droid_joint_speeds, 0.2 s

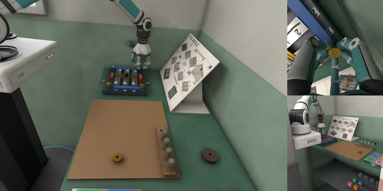R joints -44 55 73 0 52 38, 531 457 57, 0 0 -100, 99 11 0, 26, tips 0 -21 146, 19 -6 146, 12 17 146, -13 17 146, -20 -7 146. Torso joints 707. Base. Camera 601 -517 502, -3 83 -56, 99 9 8

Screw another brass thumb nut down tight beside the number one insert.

[0.00, 0.01, -0.02, 0.00, 0.02, -0.22, 0.83, 0.000, -0.008, 0.003, 0.008, -0.003, 0.003, 0.008, 0.005, 0.003, -0.005, 0.008, 0.003, -0.010, -0.003, 0.003, 0.000, 0.000, 0.000, 0.00]
